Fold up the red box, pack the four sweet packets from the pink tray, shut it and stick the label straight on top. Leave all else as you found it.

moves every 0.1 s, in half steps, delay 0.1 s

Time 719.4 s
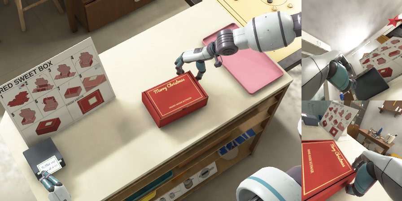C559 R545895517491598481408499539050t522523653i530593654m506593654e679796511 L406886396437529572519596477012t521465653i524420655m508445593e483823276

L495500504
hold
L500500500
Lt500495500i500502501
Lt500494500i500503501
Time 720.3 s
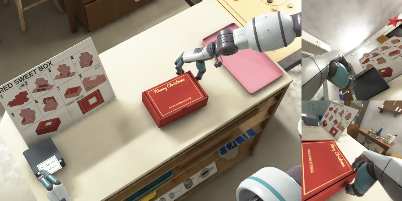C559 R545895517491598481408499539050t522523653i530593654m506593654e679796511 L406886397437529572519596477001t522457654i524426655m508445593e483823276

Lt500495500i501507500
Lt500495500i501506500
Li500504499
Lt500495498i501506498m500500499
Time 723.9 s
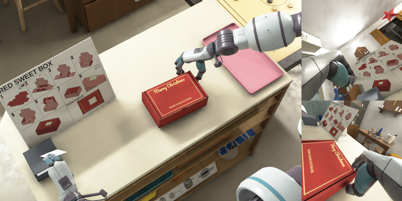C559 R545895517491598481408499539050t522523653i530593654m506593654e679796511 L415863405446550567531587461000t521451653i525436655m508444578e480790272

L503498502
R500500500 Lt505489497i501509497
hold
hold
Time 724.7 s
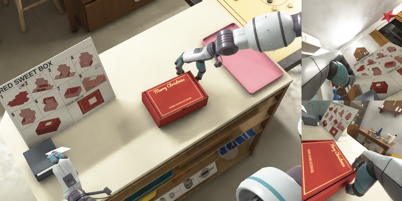C559 R545895517491598481408499539050t522523653i530593654m506593654e679796511 L420862408447550568531587460000t521450653i525435655m508444578e480792272

L590500560500512500500
L593498562500512500500
L595498563502512501500
L592498564502512501500
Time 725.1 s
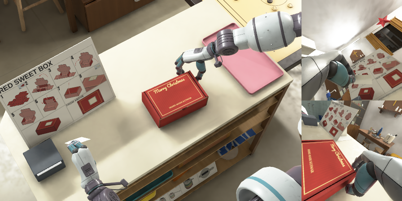C559 R545895517491598481408499539050t522523653i530593654m506593654e679796511 L439862420452550572528586458000t521450653i525435655m508444578e480801273

L592500564500512500500
L592500564500514500500
L593500562501514498500e502564521
R500498500 L593498562501512498500e502566526
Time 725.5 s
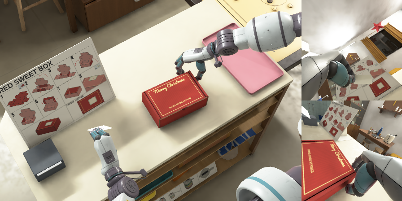C559 R545895517491598481408499539050t522523653i530593654m506593654e679796511 L458863433457550575524587456000t521450653i525435655m508444578e481815277

R501488503 L593498562500512500500e504570529
R501476506 L592500564500514500500e506574533
R503456509 L592498564500514500500e509574540
R505444511t500501500m500498500 L593500562501512498500e508574545
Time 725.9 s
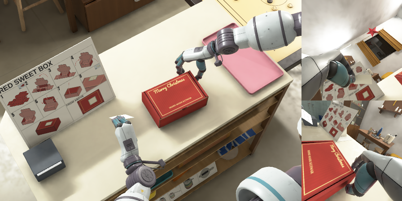C559 R545892518491598481408499539050t522523653i530593654m506593654e680794512 L477862446464550579521586454000t521450653i525435655m508444578e482830283

R507438507496504502500t500505500i500496500m500495500 L592500561501512498500e510572548
R511450495492508504500t500508500i500493500m500492500 L591502562500512500500t506489496i501511496e511572554
R513462475484512509500t500511500i500490500m500490500 L585502563500512500500e511568558
R516476455478518511500t500511500i500489500m500494500 L581508563498512499500e511562561
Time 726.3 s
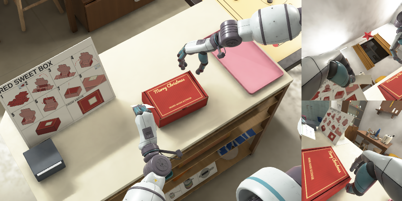C559 R546880518488597478409498542038t522529653i530587654m506586654e685789511 L496862459470550581517586453000t521450653i525435655m508444578e484845294

R521488444474522513500t500503500i500496500m500495500 L573512563498512499500e512558564
R519486440474524516500t500503500i500497500m500496500 L569508565498512499500e512552567
R520492439473524515500t500501500m500499500 L569514562498512499500e512550567
R519490440474524516500t501510497i500493498m500497498 L567514561497510501500e514544568
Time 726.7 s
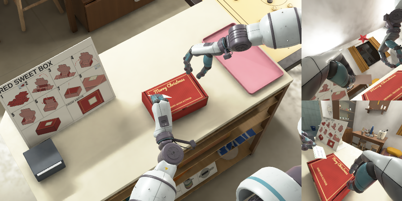C559 R549877506474590465417498556024t522536653i530580654m506579654e696794509 L511865472477552583514586450000t522450653i525435655m508444578e487856308

R516492453479518512500t500501500i500499500m500499500 L561518559497510501500e513538565
R511494466484512509500t500505499i500498500m500498500 L554518552497508498500e512532560
R504500483t500510497i500495498m500496499 L535528527495506497500
R502500494496502502500t499498500i500501500m499500500 L515532503494502498500
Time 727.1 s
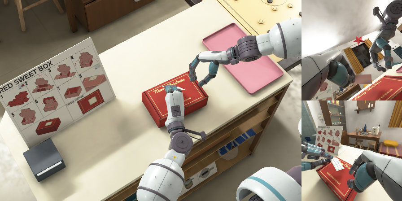C559 R552875497463582457424500565016t522541652i530577654m506578654e703799507 L524869483482553583512585448000t522450653i525435655m508444578e489863319

Rt499494502 L501536488491502499500
Ri500504502 L498536489488502496500
R500500500m500501501 L498530496482500495500
L499526502475500495500
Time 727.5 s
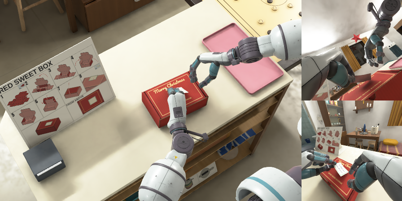C559 R552875497462582457425500566020t521538653i530578654m505578654e703800507 L525876481484559579512581442000t522450653i525435655m508444578e489861318

L498520503472500495500
L498514503472500495500e461450532
L499508502473500493500
L499502502475500495500
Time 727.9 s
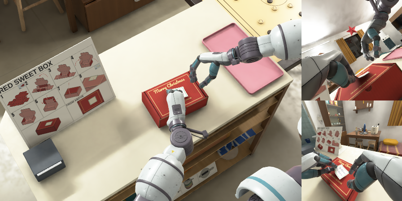C559 R552875497462582456424500566021t521537653i530578654m505578655e703799507 L525881481486573567515568428000t522450652i525435655m508444578e482853324

L498502503475500495500
L499502504477500494500
L499502504482500495500
L501502503487500498500
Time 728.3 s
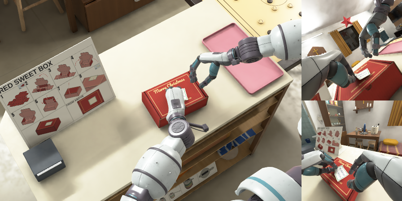C559 R552875497462582457424500566021t521537653i530578654m505578655e703799507 L524882482489583554518555419000t522450652i525435655m508444578e478847330

L500500500493500500500
hold
L498498499
hold
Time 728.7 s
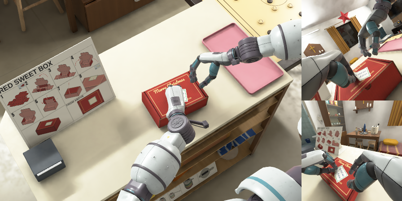C559 R552875497462582456424500566021t521537653i530578654m505578655e703799507 L525882482489586550518552416000t522450652i525435655m508444578e477846331

hold
L500500500500498500500
L500500500500494500500
L502500501500490500500
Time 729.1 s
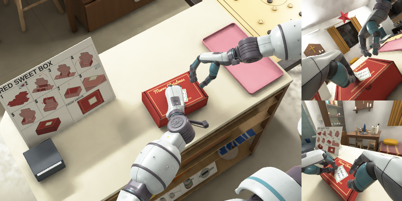C559 R552875497462582457424500566021t521537653i530578654m505578655e703799507 L524882482489586550519552416000t522450653i525435655m508444578e478846332

L503500499500486500500
L503500499500484500500e509516516
L503500499500484500500
L502500501500484500500
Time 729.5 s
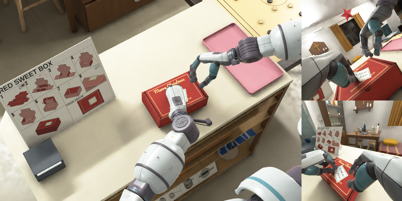C559 R552875497462582457424500566021t521537653i530578654m505578655e703799507 L524882482484586549527552419000t522450653i525435655m508444578e479849334

L503502499500482500500
L503500499499482502500
L503500499499482502500
L502498501499484502500
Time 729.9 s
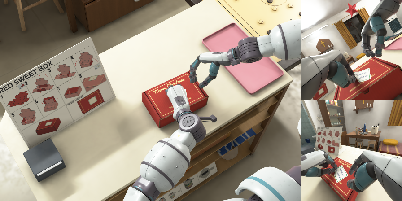C559 R552875497462582457424500566021t521537653i530578654m505578655e703799507 L525882481479586547536551422000t522450653i525435655m508444578e483854338

L502498501500484500500
L500500500500484500500
L503502499500484500500
L503502499499486502500
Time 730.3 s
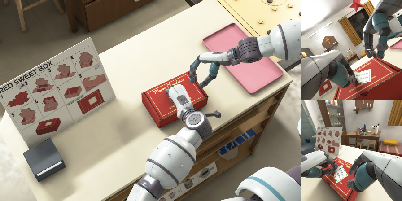C559 R552875497462582457424500566021t521537653i530578654m505578655e703799507 L525882481474586544544551426000t521450652i525435655m508444578e486859342

L502500501501490503500e508508517
hold
L498498499500498500500
hold
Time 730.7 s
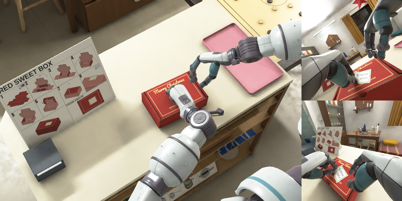C559 R552875497462582457424500566021t521537653i530578654m505578655e703799507 L525882481471586543548552429000t521450653i525435655m508444578e487860344

hold
hold
R494506498501504498500 L500502500502502501500
R489512498505508496500 L498500499503508502500
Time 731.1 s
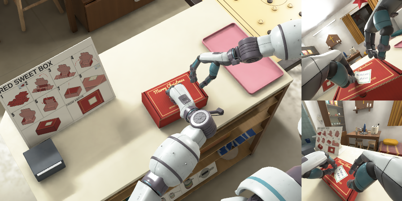C559 R552875497462582457425500566021t521537653i530578654m505578655e703800507 L525882481471586543548551429000t521450653i525435655m508444578e487859344

R482522498507510493500 L498502496505514503500
R480526498509512494500 L498500496508520503500
R485526497506508495500 L498498496511524502500
R494522498 L497498498511524502500
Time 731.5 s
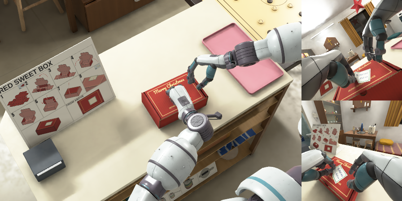C559 R548880497463585463430500571021t521537653i530578654m505578655e699806507 L525882481474583549539555426000t521450653i525435655m508444578e484856337

R500514500 L498498499509524504500
R503514499 L498500499509524504500
L497502498511524502500e484474463
L498502499511524502500
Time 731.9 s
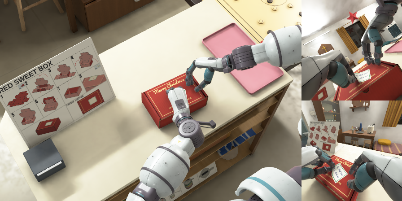C559 R548882497463586464430500571020t521537653i530578654m506578654e698807507 L525881481481579558525561425000t522450652i525435655m508444578e481852330

L501498498515518503500
L503494499519510504500
L504494501521504505500
L504492501524502504500
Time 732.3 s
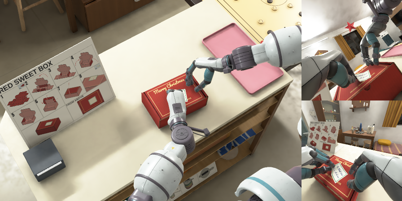C559 R548882497463586464430500571020t521537653i530578654m506578654e698807507 L525880481485572568516569430000t522450652i525435655m508444578e482853324

L504492501524500504500
L506490502521500505500
Rm500501501 L509486504517500504500
L509484504515500503500e514518497
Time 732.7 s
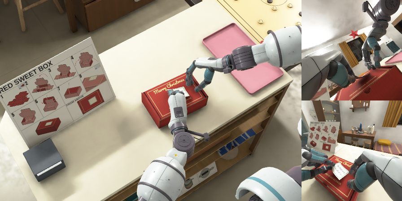C559 R548882497463586464430500571020t521537653i530578654m506578654e698807507 L526878481483561577513579440000t522450652i525435655m508444578e487860320

L509484504513500502500t506490497i502512496
L508484506511500502500
L510482507509500501500
Rm499501501 L510480507508500503500
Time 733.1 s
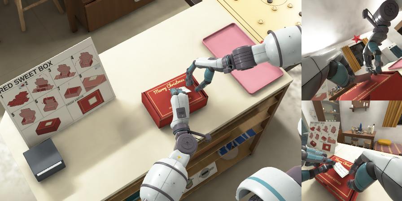C559 R548882497463586464430500571020t521537653i530578654m506578654e698807507 L528874482483555582511584447000t522450653i525435655m508444578e489862321

L511478505506500502500
L511476505506500502500
L511474505
L510476507
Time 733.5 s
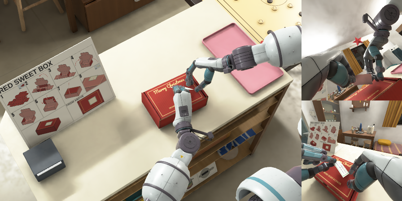C559 R548882497463586464430500571020t521537653i530578654m506578654e698807507 L530870483482551584510586451000t522451653i525435655m508444578e490864322

L508480506
L507488505502500501500
hold
Rm499502501
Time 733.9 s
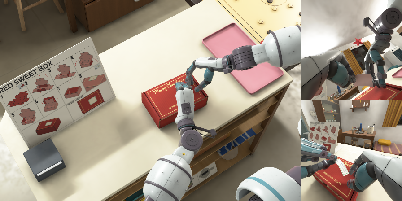C559 R548882497463586464430500571020t521537653i530578654m506578654e698807507 L532866484482550585510587451000t522451653i525435655m508444578e490864323

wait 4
L501502503
hold
hold
Rm500502501
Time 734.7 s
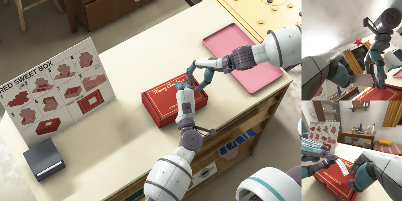C559 R548882497463586464430500571021t521537653i530578654m506578654e698807507 L532866484482550585510587451000t522451653i525435655m508444578e490864323

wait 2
R502500504 L498500499e494492501
R507492507 L495500497
R512480511496496502500 L489500495
R516470509494490505500m500499500e522460500 L487500494498498499500
R517468507493488507500 L487498494498494499500
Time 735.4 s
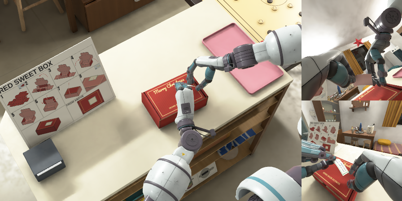C559 R549880498463585462429500570021t521537653i530578654m506580655e701803507 L530866484482550585510587451000t522451653i525435655m508444578e489862322

R512474504493488507500 L492498494498486499500
R509488501m500499499 L492502497498478499500
R503496502 L494504501498474499500
L494504501497472501500
